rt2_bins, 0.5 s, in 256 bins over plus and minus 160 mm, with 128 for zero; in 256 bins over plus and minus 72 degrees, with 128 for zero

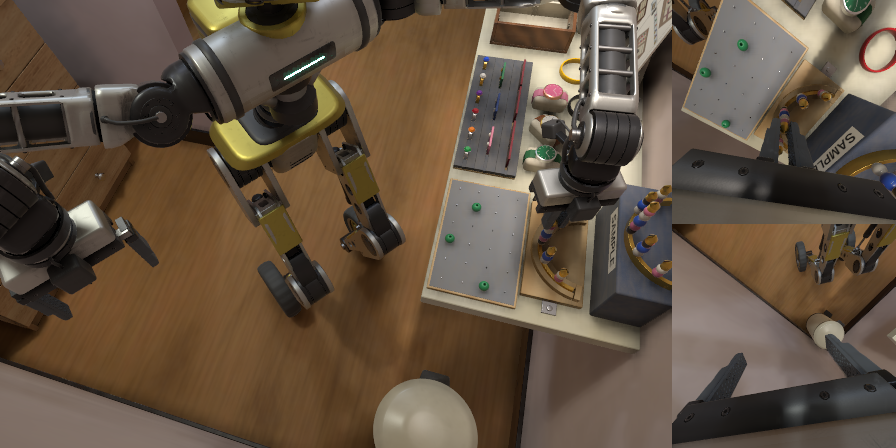R 252 -392 272, 0 0 -100, 0 100 0, 110. L 487 212 108, 0 0 -100, 50 87 0, 12. Base. Camera 627 -238 812, -43 20 -88, 56 82 -9

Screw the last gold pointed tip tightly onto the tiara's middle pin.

0 128 128 128 128 128 128 0 128 128 128 128 128 128 192 128 128 128
